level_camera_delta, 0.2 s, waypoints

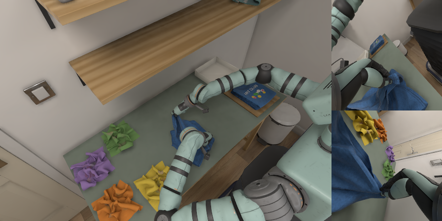R 2 804 607, -23 91 36, -88 -4 -48, 0, tips 11 36 105, 18 40 105, 3 40 106. L 130 807 422, 0 100 0, -67 0 -74, 0, tips 12 -40 104, 16 -52 104, 4 -51 105. Base. Camera 1720, -5 78 62, 100 7 0

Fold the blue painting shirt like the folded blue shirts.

R516482514t506535478i496476486m502486491 L518482510500500500500t506469480i501520491m500511495 B500500500
